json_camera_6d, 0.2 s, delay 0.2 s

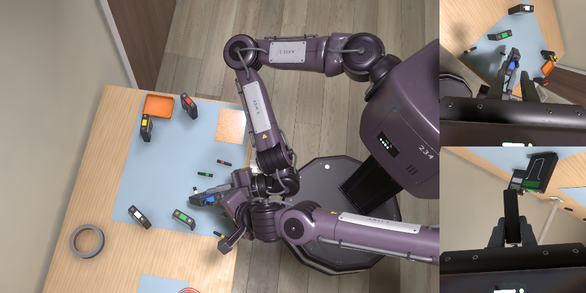R -20 138 1167, -94 23 27, 26 96 9, 22. L 6 152 1036, -44 1 90, -52 -82 -24, 26. Camera 1302, 0 -37 -93
{"right": {"position": [-0.020, 0.138, 1.167], "rotation": [0.241, -0.150, 0.959, 0.257, 0.963, 0.086], "gripper": 0.022}, "left": {"position": [0.006, 0.152, 1.036], "rotation": [-0.733, 0.572, -0.368, -0.517, -0.820, -0.244], "gripper": 0.026}}

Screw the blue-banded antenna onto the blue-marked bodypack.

{"right": {"position": [-0.089, 0.098, 1.225], "rotation": [0.507, 0.143, 0.850, 0.054, 0.979, -0.197], "gripper": 0.000}, "left": {"position": [0.006, 0.151, 1.036], "rotation": [-0.734, 0.572, -0.366, -0.518, -0.820, -0.242], "gripper": 0.026}}
